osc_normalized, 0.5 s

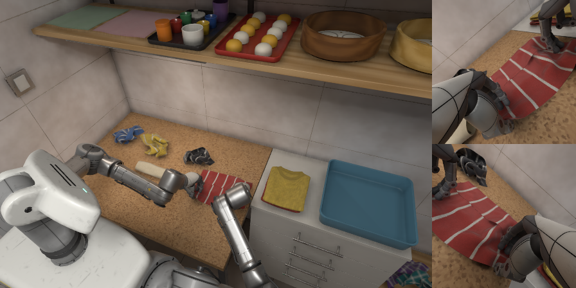R 589 -150 816, 0 0 -100, 98 22 0, 25, tips 15 30 134, 26 72 135, 7 71 135, -11 43 71. L 563 47 816, -1 0 -100, -99 10 1, 27, tips 15 -28 134, 25 -72 135, 7 -72 135, -11 -44 71. Base. Camera -28 -374 1806, 64 33 -69, 41 -91 -5

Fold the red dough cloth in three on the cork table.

[0.039, 0.012, 0.000, 0.000, 0.000, 0.000, 0.80, 0.005, 0.036, 0.001, 0.000, -0.041, 0.000, 0.000, -0.041, 0.001, 0.000, 0.000, 0.000, 0.039, -0.002, -0.001, 0.000, 0.000, 0.000, 0.77, 0.006, -0.036, 0.001, 0.001, 0.052, -0.001, 0.000, 0.048, -0.003, 0.000, 0.000, 0.000, 0.000, 0.000, 0.000]
